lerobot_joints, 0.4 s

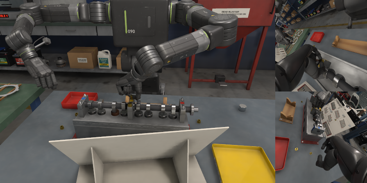R joints 102 80 -111 104 116 -52 -48, 410 -342 183, 0 0 -100, 49 87 0, 12, tips 18 28 106, 18 66 108, 7 44 74, -10 40 66, -22 39 60. L joints 89 22 -99 82 126 -67 -76, 418 5 159, 0 0 -100, 57 82 0, 2, tips 18 -34 106, 19 -57 108, 6 -45 62, -10 -43 56, -22 -42 51. Torso joints 343. Base. Camera 1079 128 582, -86 -13 -50, -13 99 -2
{"right_j1.pos": 102.1, "right_j2.pos": 79.7, "right_j3.pos": -111.1, "right_j4.pos": 104.0, "right_j5.pos": 116.4, "right_j6.pos": -52.0, "right_j7.pos": -48.0, "right_grip.pos": 12, "right_thumb_x.pos": 17.7, "right_thumb_y.pos": 27.8, "right_thumb_z.pos": 106.2, "right_index_x.pos": 17.7, "right_index_y.pos": 65.9, "right_index_z.pos": 107.7, "right_middle_x.pos": 6.6, "right_middle_y.pos": 43.8, "right_middle_z.pos": 74.0, "right_ring_x.pos": -10.1, "right_ring_y.pos": 40.2, "right_ring_z.pos": 65.8, "right_little_x.pos": -21.5, "right_little_y.pos": 39.4, "right_little_z.pos": 59.7, "left_j1.pos": 88.6, "left_j2.pos": 22.4, "left_j3.pos": -99.4, "left_j4.pos": 82.1, "left_j5.pos": 126.0, "left_j6.pos": -67.0, "left_j7.pos": -76.1, "left_grip.pos": 2, "left_thumb_x.pos": 17.9, "left_thumb_y.pos": -34.1, "left_thumb_z.pos": 106.4, "left_index_x.pos": 19.0, "left_index_y.pos": -57.5, "left_index_z.pos": 108.3, "left_middle_x.pos": 6.4, "left_middle_y.pos": -45.3, "left_middle_z.pos": 62.3, "left_ring_x.pos": -10.4, "left_ring_y.pos": -42.7, "left_ring_z.pos": 55.9, "left_little_x.pos": -21.9, "left_little_y.pos": -41.7, "left_little_z.pos": 50.6, "t1.pos": 342.9, "forward.pos": 0.0, "left.pos": 0.0, "turn_left.pos": 0.0}

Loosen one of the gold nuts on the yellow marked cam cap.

{"right_j1.pos": 101.9, "right_j2.pos": 79.6, "right_j3.pos": -111.2, "right_j4.pos": 103.9, "right_j5.pos": 116.5, "right_j6.pos": -51.9, "right_j7.pos": -48.2, "right_grip.pos": 13, "right_thumb_x.pos": 17.6, "right_thumb_y.pos": 27.9, "right_thumb_z.pos": 106.2, "right_index_x.pos": 17.8, "right_index_y.pos": 65.8, "right_index_z.pos": 107.8, "right_middle_x.pos": 6.6, "right_middle_y.pos": 43.8, "right_middle_z.pos": 74.1, "right_ring_x.pos": -10.1, "right_ring_y.pos": 40.3, "right_ring_z.pos": 65.4, "right_little_x.pos": -21.1, "right_little_y.pos": 39.5, "right_little_z.pos": 59.1, "left_j1.pos": 100.4, "left_j2.pos": 29.7, "left_j3.pos": -115.6, "left_j4.pos": 102.0, "left_j5.pos": 109.3, "left_j6.pos": -32.6, "left_j7.pos": -23.7, "left_grip.pos": 0, "left_thumb_x.pos": 19.6, "left_thumb_y.pos": -52.7, "left_thumb_z.pos": 95.3, "left_index_x.pos": 22.4, "left_index_y.pos": -38.5, "left_index_z.pos": 95.6, "left_middle_x.pos": 6.5, "left_middle_y.pos": -44.5, "left_middle_z.pos": 62.8, "left_ring_x.pos": -10.7, "left_ring_y.pos": -42.9, "left_ring_z.pos": 55.8, "left_little_x.pos": -21.4, "left_little_y.pos": -41.7, "left_little_z.pos": 50.5, "t1.pos": 344.0, "forward.pos": 0.1, "left.pos": 0.0, "turn_left.pos": 0.0}
